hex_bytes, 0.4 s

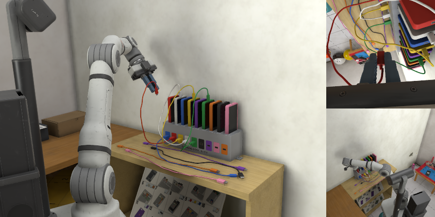R -47 260 1421, 49 79 -36, 74 -17 65, 12. Camera 532, -1 24 97, 100 4 0

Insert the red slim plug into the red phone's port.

896BDE89E7B77B4585FFF
